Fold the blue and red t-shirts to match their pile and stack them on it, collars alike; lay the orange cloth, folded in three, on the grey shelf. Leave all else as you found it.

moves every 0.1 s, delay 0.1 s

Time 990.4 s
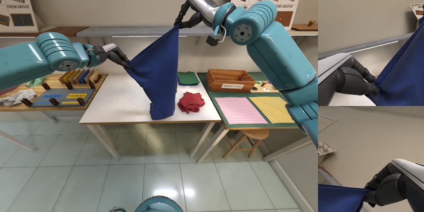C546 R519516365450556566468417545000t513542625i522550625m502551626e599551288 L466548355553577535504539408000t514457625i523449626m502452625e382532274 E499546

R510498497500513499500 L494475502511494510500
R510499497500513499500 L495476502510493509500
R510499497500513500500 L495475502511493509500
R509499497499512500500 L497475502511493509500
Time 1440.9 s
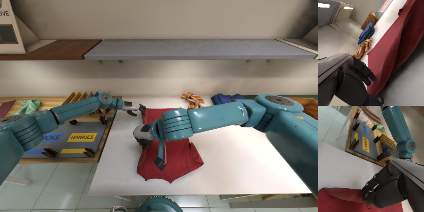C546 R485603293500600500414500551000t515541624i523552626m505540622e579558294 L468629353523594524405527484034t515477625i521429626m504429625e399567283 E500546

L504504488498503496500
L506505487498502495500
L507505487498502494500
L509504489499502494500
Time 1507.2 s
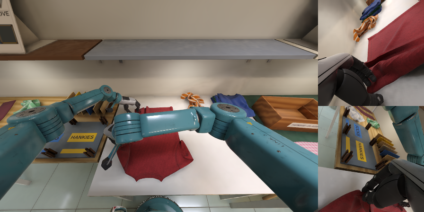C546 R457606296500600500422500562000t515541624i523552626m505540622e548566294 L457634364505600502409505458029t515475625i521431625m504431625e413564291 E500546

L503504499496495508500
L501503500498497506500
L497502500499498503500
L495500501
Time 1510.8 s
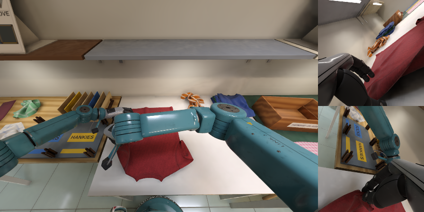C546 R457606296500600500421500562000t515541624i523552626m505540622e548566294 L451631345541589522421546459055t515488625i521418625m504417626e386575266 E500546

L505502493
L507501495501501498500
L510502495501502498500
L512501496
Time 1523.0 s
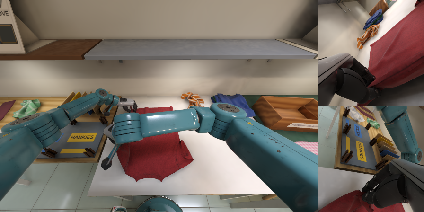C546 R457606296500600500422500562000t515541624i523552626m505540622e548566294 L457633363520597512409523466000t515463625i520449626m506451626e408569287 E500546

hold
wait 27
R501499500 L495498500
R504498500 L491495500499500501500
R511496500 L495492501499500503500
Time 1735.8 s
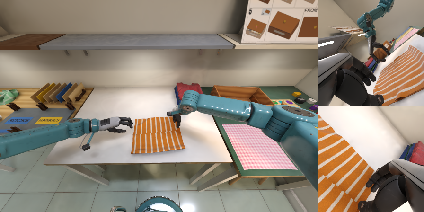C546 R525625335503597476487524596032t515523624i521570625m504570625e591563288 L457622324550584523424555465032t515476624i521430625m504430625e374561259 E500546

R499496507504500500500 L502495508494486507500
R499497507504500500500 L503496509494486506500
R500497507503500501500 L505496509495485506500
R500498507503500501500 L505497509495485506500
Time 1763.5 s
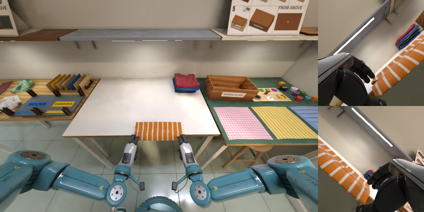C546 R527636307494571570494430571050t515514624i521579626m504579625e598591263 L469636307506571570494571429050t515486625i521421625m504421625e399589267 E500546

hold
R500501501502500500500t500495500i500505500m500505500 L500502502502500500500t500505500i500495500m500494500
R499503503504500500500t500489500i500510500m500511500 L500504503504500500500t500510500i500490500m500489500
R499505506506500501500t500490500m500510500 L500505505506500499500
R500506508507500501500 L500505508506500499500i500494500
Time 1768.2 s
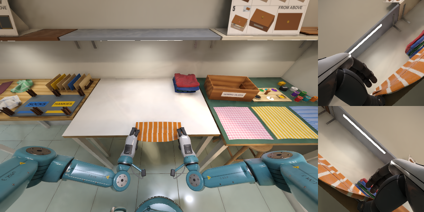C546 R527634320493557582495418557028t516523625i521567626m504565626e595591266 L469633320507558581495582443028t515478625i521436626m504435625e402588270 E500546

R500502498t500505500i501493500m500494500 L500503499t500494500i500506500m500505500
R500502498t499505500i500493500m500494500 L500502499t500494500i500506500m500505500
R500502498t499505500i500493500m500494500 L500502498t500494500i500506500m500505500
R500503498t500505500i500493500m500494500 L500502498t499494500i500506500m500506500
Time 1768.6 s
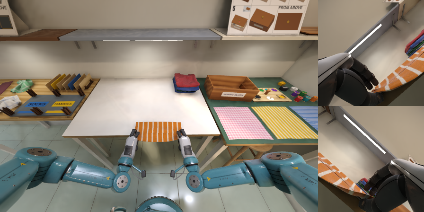C546 R527634319493557582495418557015t515529625i521559626m504558626e595591265 L469635319507557581495582443014t516471625i521443626m504441626e403589269 E500546

R500503498t500505500i500493500m500494500 L500502498t499494500i500507500m500506500
R501502499t500506500i500492499m500494500 L500502498t500494500i500507499m500506500
R501502499t500506500i500492498m500494500 L500503498t500493499i500506498m500506499
R501503498t500506499m500495499 Lt500493500m500506500
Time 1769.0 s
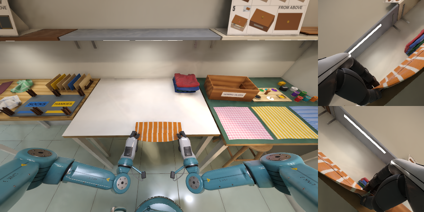C546 R527635318493557582495418557002t515534625i521551626m504551626e595592265 L469635318507557582495582443001t515465625i521450625m504448626e403589269 E500546

Rt500507500 L499502499t500493499
Rt501509498i499495498m500496498 Lt501492497i499504498m500503498
Rt502521493i498487495m500492496 L500500500t502478492i498513494m500508495
Rt503532485i497480490m501487493 Lt504468485i497520490m501511493
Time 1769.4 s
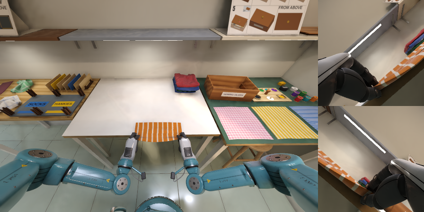C546 R528636318493557582495418557000t515535626i522549625m504550626e595592265 L469636318507557582495582443000t515464625i521450625m504450626e403590268 E500546

Rt503535484i496478489m501487493 Lt504465484i497522489m501512493
Rt503533484i494480489
Ri496479488
Lm498511494
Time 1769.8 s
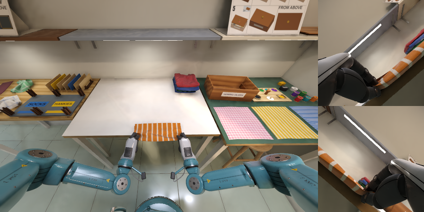C546 R527636318493557582495418557000t516538625i522548625m505546625e595592265 L469636318507558581495582443000t516462625i521451625m508451625e403590269 E500546

Ri496478489
hold
hold
hold
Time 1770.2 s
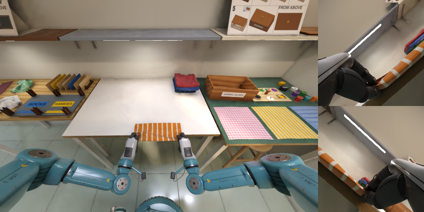C546 R527636318493557582495418557000t516538625i522548625m505546625e595592265 L469636318507558581495582443000t515462625i521451625m502453625e403590269 E500546

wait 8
R500494502498500500500 L500495502499500500500
R499488504496500500500 L500488504497500500500
R499482506495500500500 L500482506495500501500
R500478508494500499500e509485509 L500478508494500501500e490483508
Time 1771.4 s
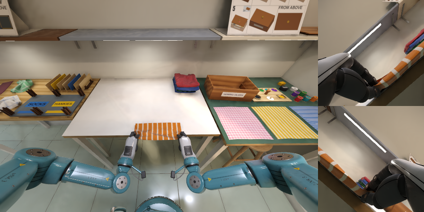C546 R527633319493560579495420560000t516538625i522548625m505546625e597589266 L469633319507560580495580440000t515462625i521451625m502453625e400587270 E500546

R500476510494500499500e509483511 L500476510493500500500e490481509
R500476512494500499500 L500476511493500500500e491482508
R500477512493500500500 L500477511494500501500e491483507
R500477511493500500500 L500477512494500501500e492483507
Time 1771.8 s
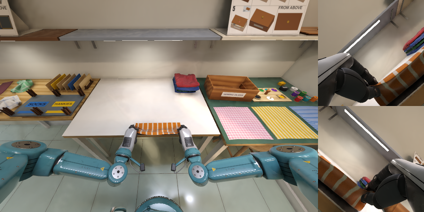C546 R527623323494567574494426567000t516538625i522548625m505546625e600582270 L469623323507568573494574433000t515462625i521451625m502453625e397579273 E500546

R500476511494500499500 L500477512493500500500e493482508
R500476511494500499500 L500476511493500500500
R500476510493500499500 L500476510493500501500
R500476510493500499500 L500476510494500501500
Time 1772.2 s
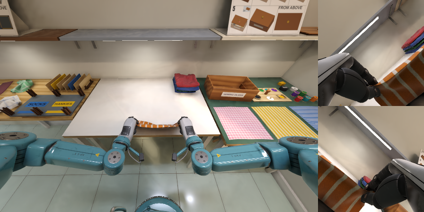C546 R527613328495575566494433574000t516538625i522548625m505546625e603576273 L469613328506575566493566425000t515462625i521451625m502453625e394572276 E500546

R500476510494500500500 L500476510494500500500
R500476509494500500500e503481509 L500476509494500500500e496480508
R500476507495500499500e502481510 L500475507495500501500
R500476507495500499500 L500475506495500501500
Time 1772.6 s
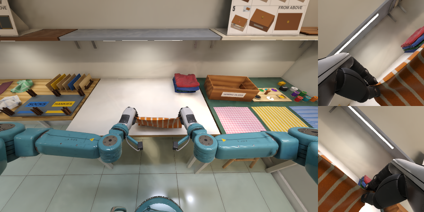C546 R527603331495580559494441580000t516538625i522548625m505546625e604568277 L469603331506580559493559420000t515462625i521451625m502453625e392564279 E500546

R500475506495500500500 L500475506495500500500
R500475505496500500500 L500475505496500500500
R500475504497500500500 L500475505497500501500
R500475505497500499500e500482507 L500476505497500501500e499482505
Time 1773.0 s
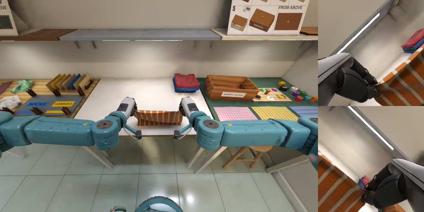C546 R527593333495584554493446584000t516538625i522548625m505546625e605562279 L469593333505584554492554416000t515462625i521451625m502453625e391557281 E500546

R500475505497500499500e500481507 L500476504497500500500e499481504
R500475504497500500500e500483505 L500475504497500500500
R500476503497500500500e499485505 L500475504
R500475504498500500500e500485505 L500475504498500500500
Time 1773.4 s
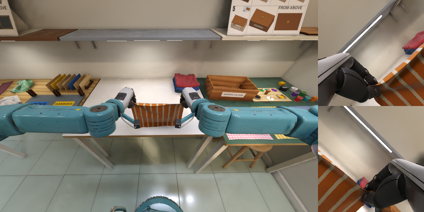C546 R527582335496586550493450586000t516538625i522549625m505546625e604555282 L469582335505586550492550414000t515461625i521451625m502453625e391550283 E500546

R500475504e499485504 L500475504498500500500
R500475503499500500500 L499475504
R500475503498500500500 L500475503499500500500
R500475503 L500476503
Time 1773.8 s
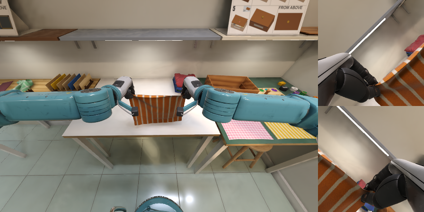C546 R527571337496588548493452587000t516538625i522549625m505546625e604548284 L469571337505588548492548413000t515461625i521451625m502453625e391544284 E500546

R500476503499500500500 L500475503499500500500
R500477503 L500476502
R500481502 L500481501
R500486501 L500487501
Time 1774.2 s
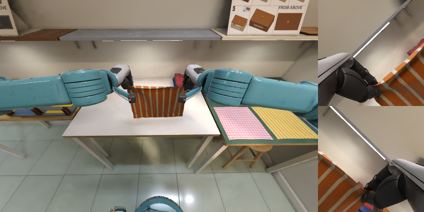C546 R527561338496588547493453588000t516538625i522549625m505547625e603544285 L469561338505588547492547412000t515461625i521451625m502453625e392539284 E500546

R500493500 L500494501
hold
R500500500 L500499500
hold
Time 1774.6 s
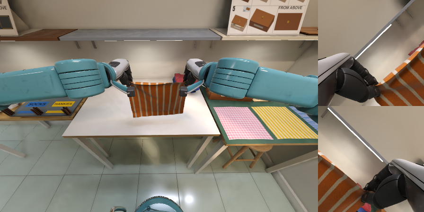C546 R527559338496588547493453588000t516538625i522549625m505547625e603543285 L469559338505588547492547412000t515461625i521451625m502453625e392538284 E500546

hold
hold
hold
hold
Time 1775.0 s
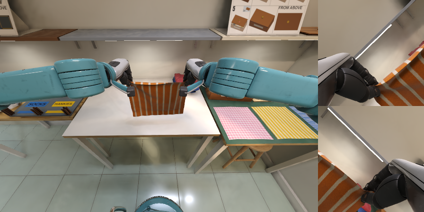C546 R527559338496588547493453588000t516538625i522549625m505547625e603543285 L469559338505588547492547412000t515461625i521451625m502453625e392538284 E500546

hold
hold
hold
hold
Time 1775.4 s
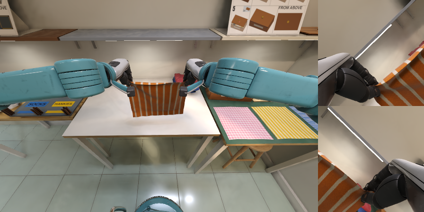C546 R527559338496588547493453588000t516538625i522549625m505547625e603543285 L469559338505588547492547412000t515461625i521451625m502453625e392538284 E500546

hold
hold
hold
hold
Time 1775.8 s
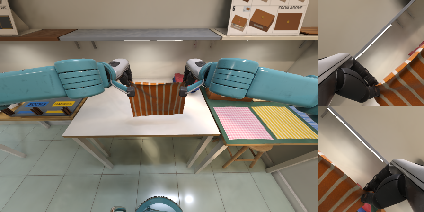C546 R527559338496588547493453588000t516538625i522549625m505547625e603543285 L469559338505588547492547412000t515461625i521451625m502453625e392538284 E500546

hold
hold
hold
R500494501 L500494501e501492500
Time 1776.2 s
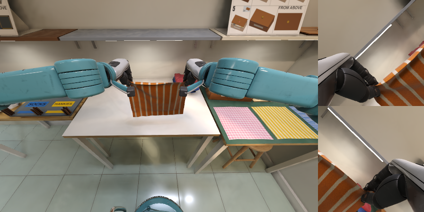C546 R527559338496588547493453588000t516538625i522549625m505547625e603543285 L469559338505588547492547412000t515461625i521451625m502453625e392538284 E500546

R500487502e499489501 L500487502
R500480504 L500480503
R500475505 L500476505
R500473505 L500473506
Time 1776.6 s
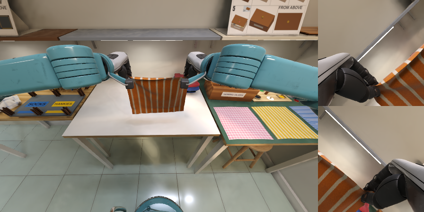C546 R527551339496588547493453588000t516538625i522549625m505547625e602538286 L469551339505588547492547412000t515461625i521451625m502453625e393533285 E500546

R500473506 L500473506
R500474507 L500473507
R500474507 L500474508
R500474508 L500475508
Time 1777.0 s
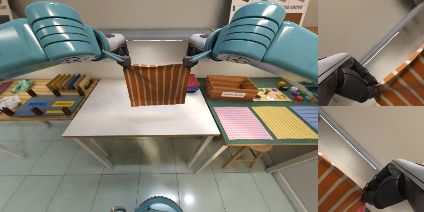C546 R527539342496588547493453588000t516538625i522549625m505547625e600532287 L469539342505588547492547412000t515461625i521451625m502453625e395528285 E500546

R500474509e495483501 L499474509e505485499
R500474510 L499474510
R500475510 L500475510
R500481508 L501481508500500500500
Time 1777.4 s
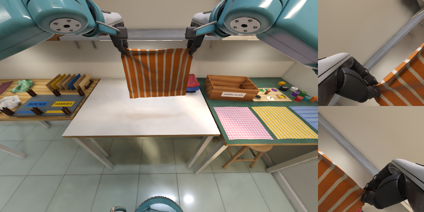C546 R527528346496588547493453588000t516538625i522549625m505547625e597526287 L469528346505588547492547412000t515461625i521451625m502453625e397522286 E500546

R500487506 L500487506
R501493503 L500493503
hold
R500500500
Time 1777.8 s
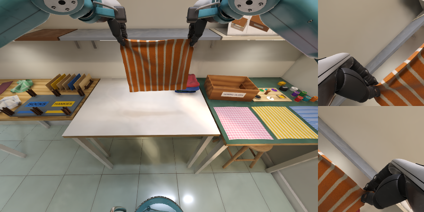C546 R527525348496588547493453588000t516538625i522549625m505547625e596524288 L469525348505588547492547412000t515461625i521451625m502453625e398520286 E500546

hold
hold
hold
hold
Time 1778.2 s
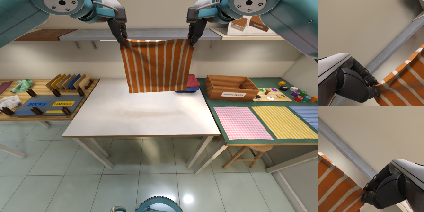C546 R527525348496588547493453588000t516538625i522549625m505547625e596524288 L469525348505588547492547412000t515461625i521451625m502453625e398520286 E500546

R500499500 L500499500
R500494500e497500501 L500495499e502501502
R500488499e495499502 L500489499e505500502
R500484499e494495501 L500483499e506495501
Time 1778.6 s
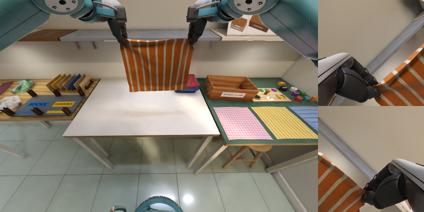C546 R527524348496588547493453588000t516538625i522549625m505547625e595526289 L469524349505588547492547412000t515461625i521451625m502453625e399523287 E500546

R500481499e494491500 L499480499e506492500
R500475499e493487499 L500475499e507488500
R500474499e493485499 L500474499e507486500
R500478500e495486498 L500478500e506487499
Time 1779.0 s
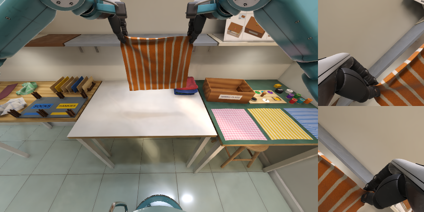C546 R527522351496588547493453588000t516538625i522549625m505547625e592529292 L469522351505588547492547412000t515461625i521451625m502453625e402526290 E500546

R500481500e496486498 L500481501e504487498
R500480501e496485497 L500480500e504485498
R500479500e496484497 L500479500e504484498
R500479500e497483497 L500478500e504483498
